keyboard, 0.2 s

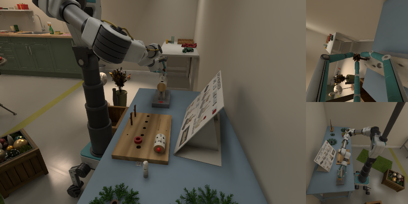R 75 345 1117, 43 48 77, -29 88 -38, 25, tips 0 -18 199, 16 10 200, -16 10 199. Base. Camera 511, 0 46 89, 100 -1 0

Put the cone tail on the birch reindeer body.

> x15
